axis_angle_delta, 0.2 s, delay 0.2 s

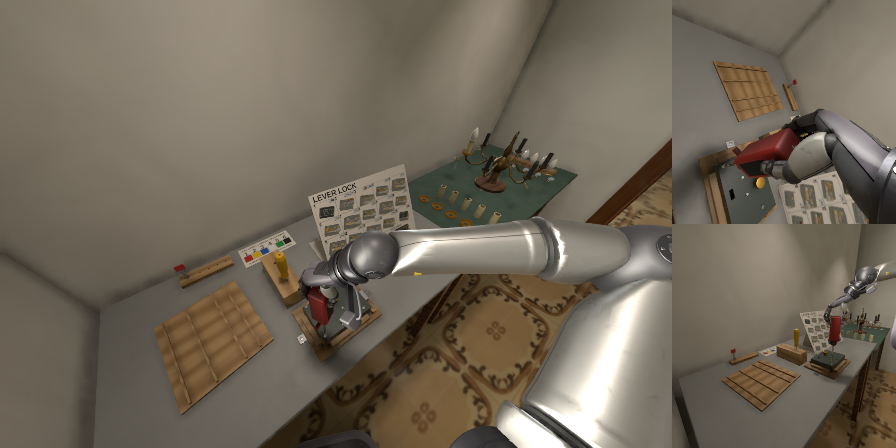R 372 -23 1079, -1 -1 -100, 57 82 -2, 36, tips 13 14 104, 18 63 106, 3 62 105, -10 62 102. Base. Camera 133 -16 1512, 72 -13 -68, -17 -98 0

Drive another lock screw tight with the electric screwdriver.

position: 0.0 0.0 -0.5; gripper: 2.0; thumb: 0.1 3.7 -1.4; index: 0.0 -2.3 -0.7; middle: 0.0 -1.1 -0.3; ring: 0.0 -0.5 -0.1
base: 0.0 0.0 0.0
